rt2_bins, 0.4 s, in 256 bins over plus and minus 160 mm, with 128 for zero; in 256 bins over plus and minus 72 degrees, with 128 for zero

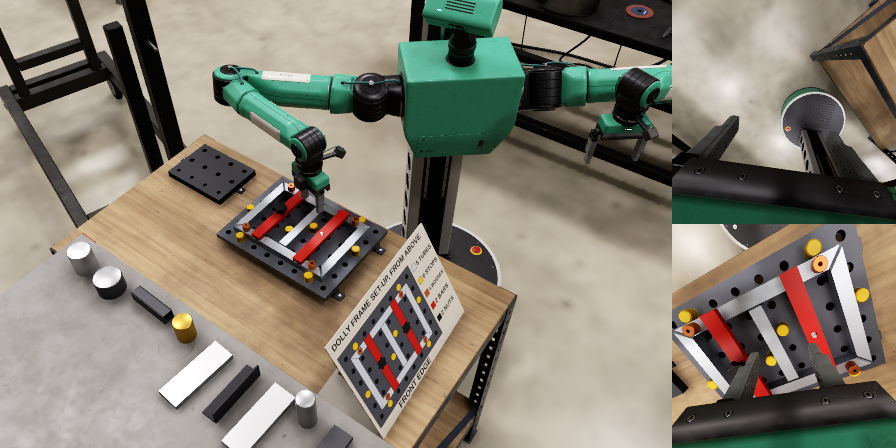R 316 -431 163, -1 -1 -100, 82 58 -1, 60. L 382 333 332, 0 0 -100, 0 -100 0, 110. Base. Camera 1555 -395 1411, -68 2 -74, 5 100 -3

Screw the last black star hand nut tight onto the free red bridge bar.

0 150 181 130 128 128 175 116 128 128 128 128 128 128 0 128 128 128
